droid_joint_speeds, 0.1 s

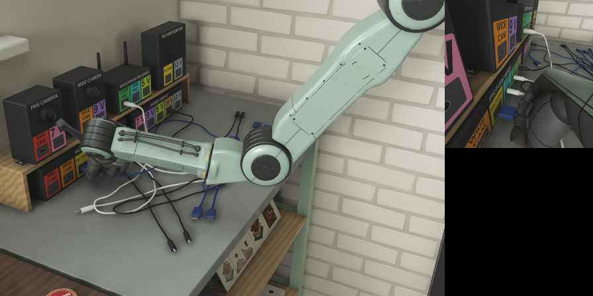R joints -22 29 70 -46 -89 121, 742 82 14, 50 -2 -86, -4 -100 0, 0, tips 21 46 127, 26 63 128, 8 52 86, -14 49 76. Torso joints 625. Base. Camera -47 1004 707, 39 -80 -46, -90 -45 2

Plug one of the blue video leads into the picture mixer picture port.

[0.01, 0.07, -0.15, -0.01, 0.04, 0.10, 1.00, 0.000, 0.000, 0.000, 0.000, 0.000, 0.000, 0.001, 0.000, -0.010, 0.000, 0.000, 0.000, 0.000, 0.000, 0.000, 0.00]
